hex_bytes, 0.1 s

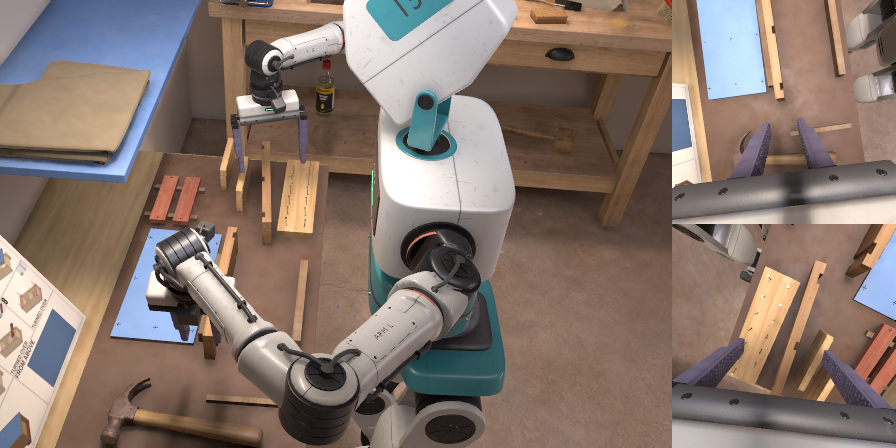R -82 1004 1339, 7 100 -1, -97 7 -23, 128. L -168 974 807, 1 97 26, 100 0 -5, 44. Base. Camera 1974, 4 66 75, 100 -6 0

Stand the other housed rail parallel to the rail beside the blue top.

81F81D8157FA79283B000800800800800800800A89800800800
